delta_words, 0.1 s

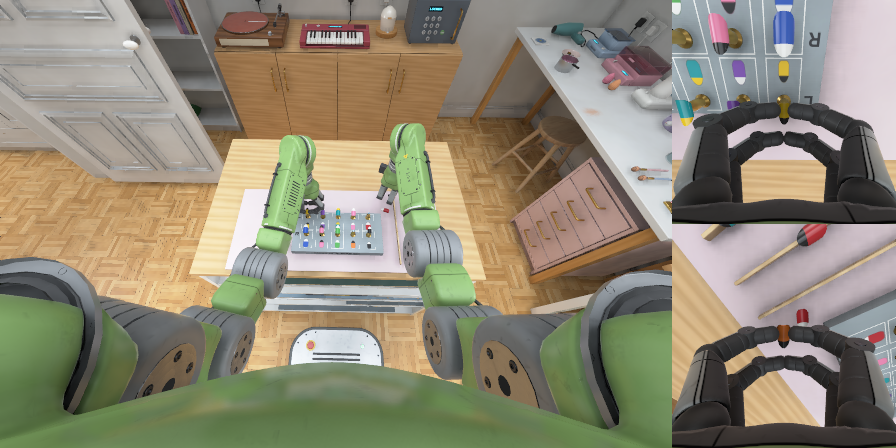R 182 690 494, -2 100 1, -47 0 -88, 8, tips 19 -12 131, 18 12 131, -18 6 131, -18 -6 131. L -97 694 441, 0 100 -5, -100 0 5, 6, tips 18 11 129, 18 -11 130, -18 -7 131, -18 8 131. Base. Camera 752, 0 88 48, 100 0 0

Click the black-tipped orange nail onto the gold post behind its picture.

R left 32 up 1 near 31 tipnear 1 cw 16 close 8t500505497i500491495m500493496r500507496 L right 0 tipaway 0 open 5t500503500i500498500m500499500r500501500 B500500500
